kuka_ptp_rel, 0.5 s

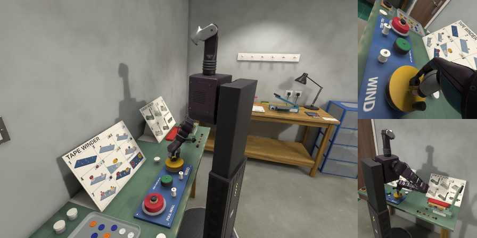R joints 44 19 -113 127 6 -66 51, 184 98 83, -1 0 -100, 31 95 0, 13, tips 14 21 105, 13 54 105, 5 37 59, -8 35 51, -18 34 47. Torso joints 792. Base. Camera -344 758 686, 56 -74 -38, -80 -61 1

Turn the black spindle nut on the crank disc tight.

GRIP(16.2)
SET_thumb({thumb_x -14.7, thumb_y -8.3, thumb_z 1.6})
SET_index({index_x 10.8, index_y 8.3, index_z 1.3})
SET_little({little_x -0.2, little_y 0.0, little_z 0.9})
